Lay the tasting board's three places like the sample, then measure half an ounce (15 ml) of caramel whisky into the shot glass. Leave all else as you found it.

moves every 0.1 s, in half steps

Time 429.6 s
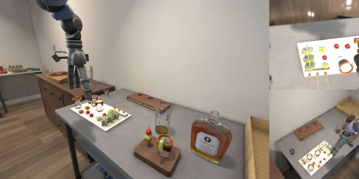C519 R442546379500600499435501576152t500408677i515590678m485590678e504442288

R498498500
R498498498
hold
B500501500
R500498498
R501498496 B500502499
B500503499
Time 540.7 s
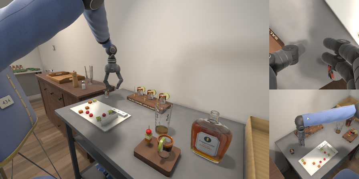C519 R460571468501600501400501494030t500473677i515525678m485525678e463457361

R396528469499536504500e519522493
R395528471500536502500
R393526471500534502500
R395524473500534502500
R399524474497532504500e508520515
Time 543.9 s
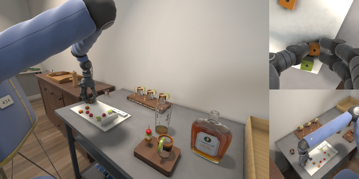C519 R420594457500600500408500539016t500480676i515518678m485519678e470471367

R500474500
R508448499
R533440497500504500500i500495498
R562452494500508500500
R587464489500508500500e509486445
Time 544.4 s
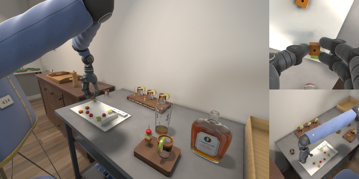C519 R427584456500600500409500541015t500481676i515518678m485519678e470466360

R599472487500508500500e508490447
R603474488500510498500e510494451
R601476488498510498500e511498457
R601478488498510498500e495478465
R601478488500510498500e482464471
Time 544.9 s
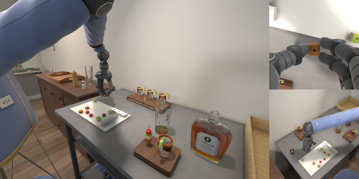C519 R454578452499600500413500549015t500481676i515518678m485519678e471463347

R601474488500510498500e486472473
R601474488500510498500e498492477
R605476486500510498500e503500482
R603476488500508498500e504500490
R601476488498508498500e503502496
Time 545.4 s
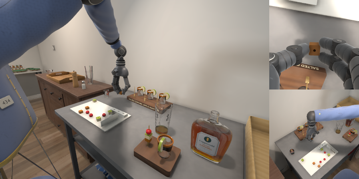C519 R482572448499600500417499556015t500481676i515518678m485519678e469459341

R601476488498510498500e502502502
R601476488500510498500e501504506
R601474488500510498500e500504510
R601476488498510498500e501508518
R601476488498510498500e502508527
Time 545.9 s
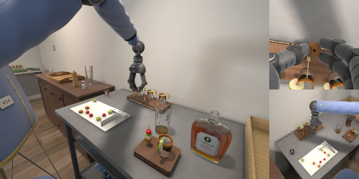C519 R510566444499600500423499563015t500481676i515518678m485519678e469459343

R601476490500510498500e501510531
R601476488500510498500
R597478487498508498500
R589478490498508498500
R568482495499506496500
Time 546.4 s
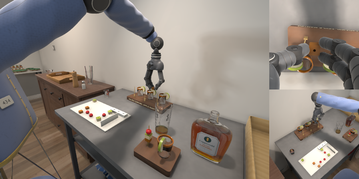C519 R536560441498600500428499569015t500481676i515518678m485519678e469462352

R543488497499504496500
R519494497
hold
hold
hold
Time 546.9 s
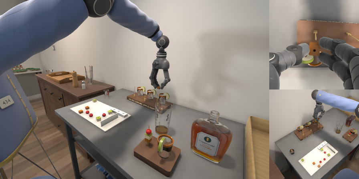C519 R542559440500600499429500571015t500481676i515518678m485519678e469463355

hold
hold
R495496503
hold
hold
hold
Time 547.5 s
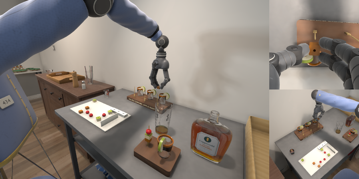C519 R542559440500600499429501571015t500481676i515518678m485519678e469463356

R492512499
R488526496
R489530494502500500500
R494524497
R496522499
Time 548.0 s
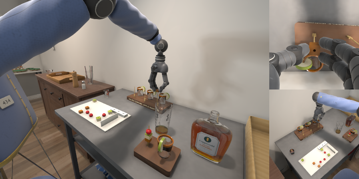C519 R541565439500600500429500571015t500481676i515518678m485519678e472465351

R495526503
R496538501e514522502
R498552500e516528503
R498558500
R498554500
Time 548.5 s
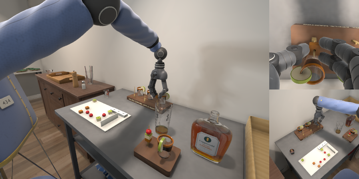C519 R541577439500600500429500571015t500481676i515518678m485519678e475471351

R496542499
R496530501t500504499i500497499
R498512502t500501500i500499500m500499500
Rt500499500i500501500m500501500
Rt500498500i500502500m500502500
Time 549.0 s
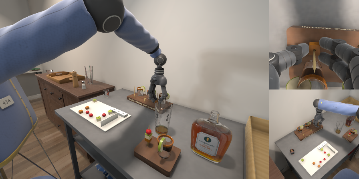C519 R541584439500600500429500571017t500480677i515519678m485519678e477474349

Rt500497500i500503500m500504500
Rt500496500i500504500m500505500
Ri500504500m500503500
Rt500497500m500502500
Ri500502500
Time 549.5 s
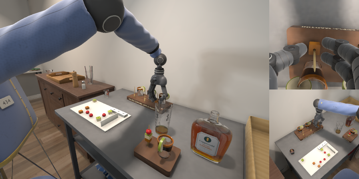C519 R541584439500600500429500571026t500475677i515523678m485524678e477474349

hold
hold
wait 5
R498470500
R498444500
R496424501
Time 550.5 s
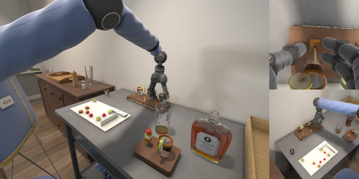C519 R541578439500600500429500571028t500474677i515524678m485524678e476472349

R492426501t500498500i500502500m500502500
R475436494498498500500e479464503
R451454488498494500500e483464479
R424482480500490500500e494472450
R403508472500490502500e502486434
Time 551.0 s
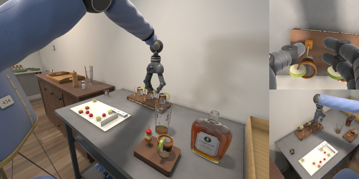C519 R531565437501600500427501568032t500472677i515526678m485526678e471462343

R394522469500488502500e507494432
R391524473500488502500e506498436
R393524473500488502500e505500442
R393524473500488502500e504502448
R393524473500488502500e504502452
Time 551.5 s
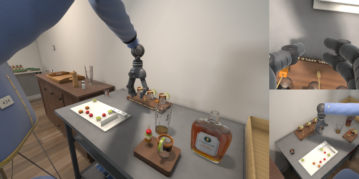C519 R504572429501600500420501560032t500472677i515526678m485526678e471459326

R391524471500488502500e505504456
R391524471500488502500e504506462
R393524473500488502500e503506466
R393524473500488502500e504508472
R399522474499488504500e504508476
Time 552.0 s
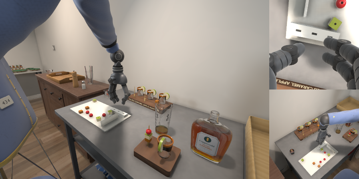C519 R476579421502600500414501551032t500472677i515526678m485526678e471459316

R418518479499492504500e504508485
R442512485500494502500e504506490
R469506493
hold
hold
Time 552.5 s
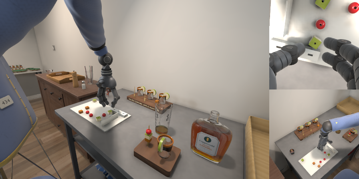C519 R464582418501600500411501546032t500472677i515526678m485526678e471459314

hold
R497520504
R499542504500498500500
R500548502
R498540502
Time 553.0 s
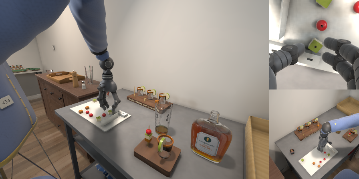C519 R464589418500600500411500546032t500472677i515526678m485526678e474464316

R496530501500500500500e511518508
R498522502
R498510502
hold
hold
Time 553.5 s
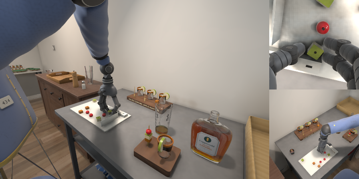C519 R464594418500600500411500546032t500472677i515526678m485526678e476466318

Rt500506500i500495500m500495500
hold
Rt500506500i500495500m500495500
Rt500506500i500494500m500495500
Rt500506500i500495500m500495500
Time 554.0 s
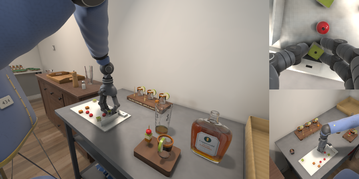C519 R464594418500600500411500546019t500479677i515519678m485521679e476466318

Rt500501500i500494500m500499500
Ri500494499
Ri500494500
Ri500495500
Ri500495500
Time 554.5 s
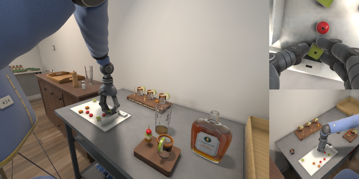C519 R464594418500600500411500546015t500479677i515512678m485521679e476466318

Rt500503499i500499499m500497499
Rt500506497i500498498m500495498
Rt500507497m500494498
Rt500506498i500498499
hold
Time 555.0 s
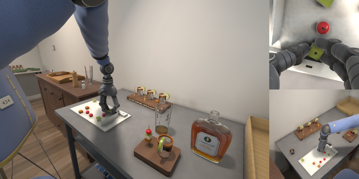C519 R464594418500600500411500546012t500481676i515510677m485520678e476466317

hold
R500472502
R507446505
R535436512500502500500e483472491
R564444520500506500500e486478502
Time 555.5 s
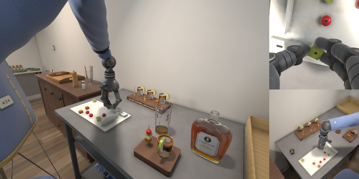C519 R469584420500600500411500547012t500482676i515511677m485520678e473462316

R587454528500508500500
R596462531498508500500
R600464532498506500500e499496532
R602464532500506498500e496494536
R602464530501508496500
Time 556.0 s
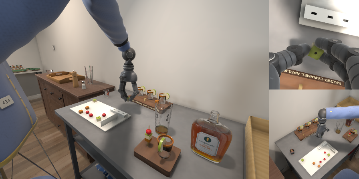C519 R495575427499600500415499552012t500482676i515511677m485520678e472460322

R600464532501508496500
R600464532500508498500
R600464532500508498500e496502562
R600464532500508498500e493500570
R600464532499508496500
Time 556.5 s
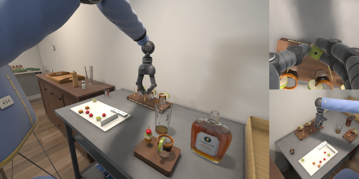C519 R523566435498600500419498558012t500482676i515511677m485520678e471460336

R599466530499508496500
R595468529500508498500
R575474524500506498500
R550482518
R523490510499502496500
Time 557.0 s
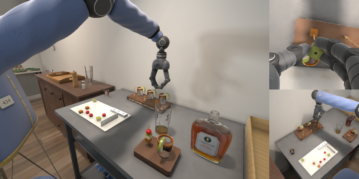C519 R543559441499600500422499562012t500482676i515510677m485520678e469463355

R506494503
hold
hold
hold
hold
R491508493i500499500m500493498
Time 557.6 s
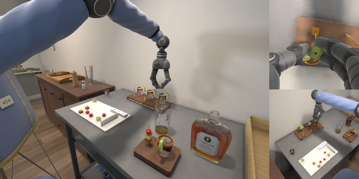C519 R543559441500600500422500563012t500482676i515510677m485520678e469463356

R486518486
R484522483
R487520490502500500500
R491522494
R496524499e508514499
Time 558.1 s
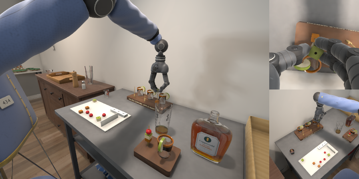C519 R540565438500600501422500563012t500482676i515511677m485520678e472465349

R498530502
R498536502
R498546502
R498548500
R498540502
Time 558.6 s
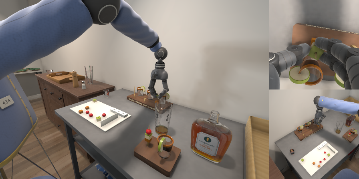C519 R541576438500600500422499563012t500482676i515511677m485520678e475470348

R498526502t500504499m500495498
R496512501t500501500i500499500m500498500
Rt500499500i500501500m500501500
Rt500498500i500503500m500502500
Rt500497500i500504500m500503500
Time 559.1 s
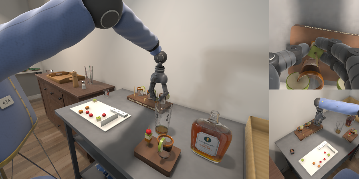C519 R540580438500600501422499563014t500480676i515511677m485522678e476472348

R498498502t500496500i500505500m500504500
Rt500495500i500511501m500505500
Ri500510501m500502500
hold
Rt500499500i500504500
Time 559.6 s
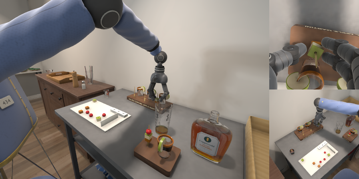C519 R540580438500600501422499563028t500474677i515523678m485526678e476472348

hold
hold
R498472502
R498448502
R496430501
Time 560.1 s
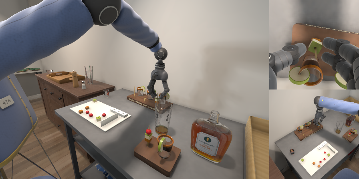C519 R540574438500600501422499563029t500474677i515525678m485526678e475470348

R488434498t500501500i500499500m500499500e480468511
R463452488t500504499i500497499m500496499
R434476479498502500500t500501500i500499500m500499500
R416498470500504500500i500499500m500499500
R406512469500504502500
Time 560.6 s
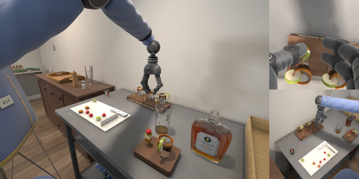C519 R527567433501600501423500564026t500476676i515524678m485524678e472462339

R402518468500504502500e504496434
R399518470500504502500
R400518468500504502500
R400520466
R402520468500504502500e503504454
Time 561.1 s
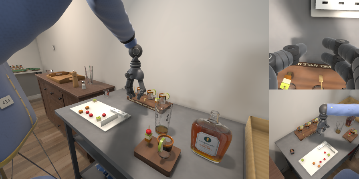C519 R501572425501600501425500566026t500475676i515523678m485524678e473461321

R402520468e500504460
R400520468500504502500e502506462
R402520468e504510464
R402520468500504502500e505510468
R402520468e504510472
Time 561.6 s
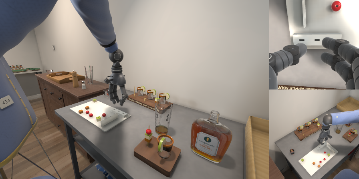C519 R476578416501600501428501569026t500475676i515523678m485524678e472461311

R402520468499504504500e502508476
R409518471
R429514477500502502500
R452508486
R475504494
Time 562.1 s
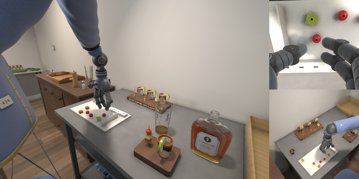C519 R458582410501600501429500570026t500475676i515523678m485524678e472462307

hold
hold
hold
R496520499
R496542499
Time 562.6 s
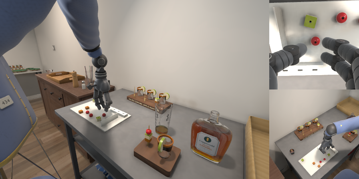C519 R457585410500600500429500570026t500475676i515523678m485524678e473463307

R498548502
R498540502e514522512
R498530502
R496522501500500500500
R498510502
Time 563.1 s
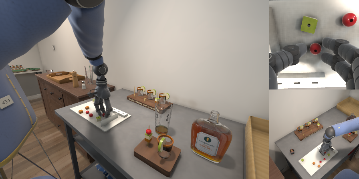C519 R457594410500600500429500570026t500475676i515523678m485524678e477469310

hold
hold
Rt500504500i500496500m500495500
Ri500495500
Rt500505500i500495500m500495500
Rt500504500i500495500m500495500
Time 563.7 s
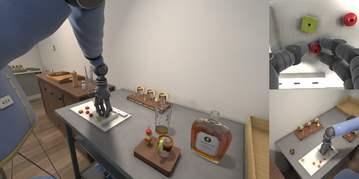C519 R457594410500600500429500570017t500479676i515519678m485519678e477469310

R498500502t500504500i500495500m500495500
Rt500504500i500495500m500495500
Rt500499500i500495500m500494500
Rt500501499i500499499m500499499
Rt500504498i500498498m500498498
Rt500507497i500497498m500497498
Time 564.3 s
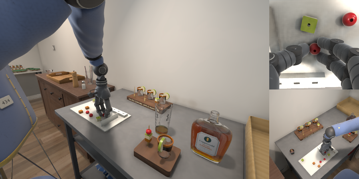C519 R457594410500600500429500570012t500481676i515515678m485515678e477469310

Rt500507498
hold
Rt500505499i500496499
hold
hold
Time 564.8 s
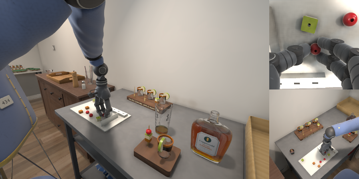C519 R457594410500600500429500570010t500483676i515515678m485514678e477469310

R500474502
R508448503
R530438513e482472489
R557448521e486478502
R580458531e494490513
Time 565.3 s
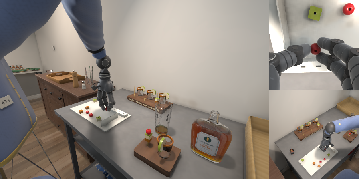C519 R464584412500600500429500570010t500482676i515515678m485514678e473464309

R594464535e499496520
R597468538e500496528
R596468535e499494534
R596466535e500496538
R596466535e499496542
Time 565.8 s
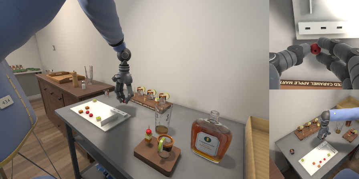C519 R489575421499600500429499570010t500482676i515515678m485514678e473462316

R597468538e498498550
R597468538e499500557
R597468538e498500562
R598468536e497500568
R596470535
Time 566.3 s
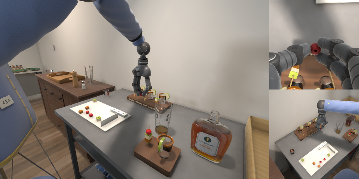C519 R516567431499600500429499570010t500482676i515515678m485514678e472461331

R594468535
R593468537
R590470534
R571478527
R546484519e493512560
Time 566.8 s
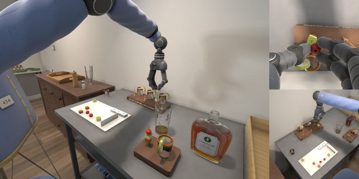C519 R540560439499600500429499570010t500482676i515515678m485514678e470463351

R521490509
hold
hold
hold
hold
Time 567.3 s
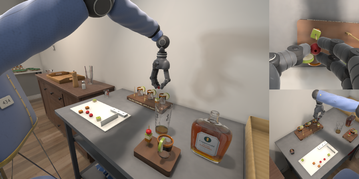C519 R543559440500600500429500570010t500482676i515515678m485514678e470463354

hold
R495498503
hold
hold
hold
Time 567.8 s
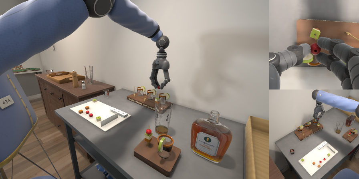C519 R542559440500600500429500570010t500482676i515515678m485514678e470463355

R492512497
R489524494498500502500
R491528494
R494524499
R496522499
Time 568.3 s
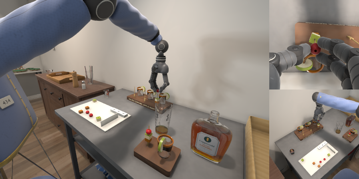C519 R541566439499600499429500570010t500482676i515515678m485514678e471466353

R496522499
R498532500
R498540502
R498538502
R496526501t500503499i500497499m500498500
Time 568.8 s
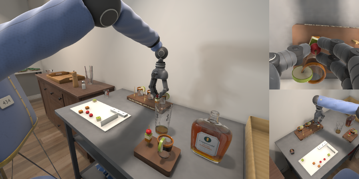C519 R541575439499600499429500570010t500482676i515515678m485514678e475471352

Rt500501500i500499500m500499500
R496502501t500499500i500501500m500501500
Rt500498500i500502500m500502500
Rt500497500i500504500m500504500
Rt500496500i500505500m500504500
